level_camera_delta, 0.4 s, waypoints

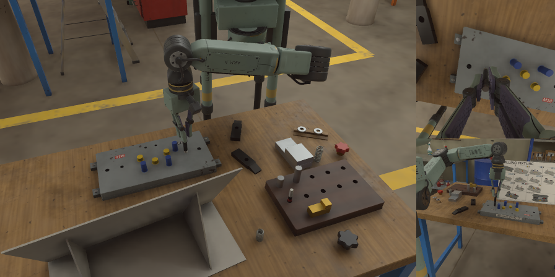R -80 620 763, 1 100 0, -85 0 -52, 10. Base. Camera 731, -2 65 76, 100 2 0

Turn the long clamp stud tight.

R495500500501612500490 B500500500
